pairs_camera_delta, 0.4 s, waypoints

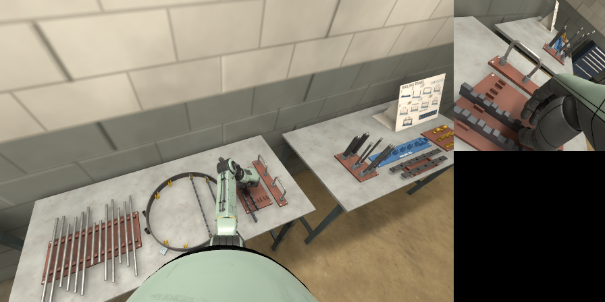R 107 178 1040, 0 66 75, 93 -28 25, 16, tips 19 38 148, 31 73 150, 8 74 150, -14 48 80. Head -3 49. Camera 957, 0 -66 -75

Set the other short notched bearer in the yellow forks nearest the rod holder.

position x=-1 y=+13 z=+16 rotation rx=+0.2 ry=+0.0 rz=+0.0 grip=-13 thumb thumb_x=+0 thumb_y=+6 thumb_z=+0 index index_x=+0 index_y=-9 index_z=+0 middle middle_x=+0 middle_y=-9 middle_z=+0 ring ring_x=+0 ring_y=+0 ring_z=+0
